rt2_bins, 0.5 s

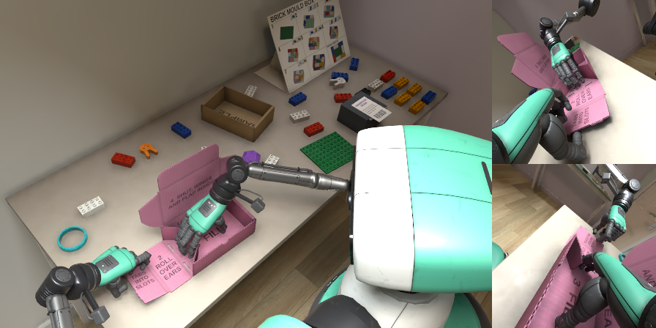R 472 4 15, 1 3 -100, 4 100 3, 96, tips 15 -11 122, 22 99 126, 4 106 126, -12 106 122, -28 106 101. L 504 197 24, 2 -27 -96, -9 96 -27, 28, tips 16 -17 106, 16 -76 107, 6 -44 74, -10 -40 66, -21 -39 59. Base. Camera 8 378 945, 46 -51 -73, -70 -71 5

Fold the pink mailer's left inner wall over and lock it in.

0 128 128 128 128 128 128 2 128 128 128 127 126 129 128 129 128 128 128 128 128 128 128 129 127 122 125 127 128 182 128 128 128 128 128 128 128 128 128 128 128 128 128 128 128 128 128 128
